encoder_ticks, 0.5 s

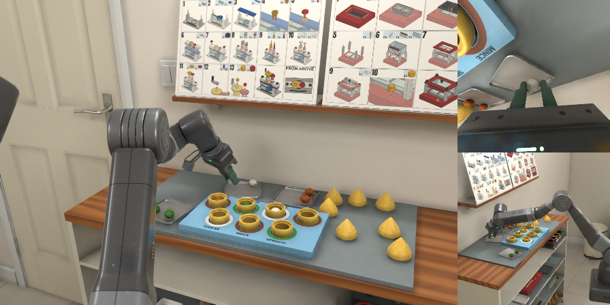R joints -10 51 49 -26 61 58, 803 -18 870, 38 -32 -87, 64 77 0, 26. Torso joints 266. Base. Camera -307 -278 1385, 91 22 -35, 22 -98 -4
1937,2633,2610,1758,2743,2710,26,266,0,0,2048

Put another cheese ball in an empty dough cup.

1938,2445,2874,1786,2615,2593,25,266,0,0,2048
